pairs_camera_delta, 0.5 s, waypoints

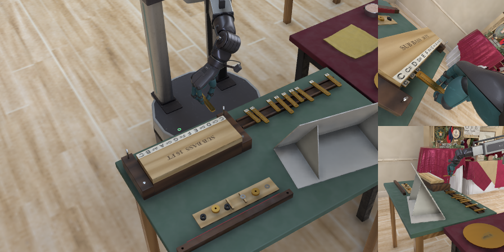R 57 -100 1805, 5 71 70, -87 37 -31, 13, tips 16 33 121, 24 62 123, 6 61 123, -8 29 64, -17 31 57. Base. Camera 1334, -7 -70 -71

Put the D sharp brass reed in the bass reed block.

position x=-60 y=+40 z=+14 rotation rx=+0.6 ry=+0.0 rz=-0.8 grip=-13 thumb thumb_x=+1 thumb_y=+13 thumb_z=-5 index index_x=-1 index_y=-6 index_z=-2 middle middle_x=+0 middle_y=-8 middle_z=-3 ring ring_x=+0 ring_y=+0 ring_z=-1 little little_x=+0 little_y=+0 little_z=+1 | base forward=+0 left=+0 turn_left=+0.0
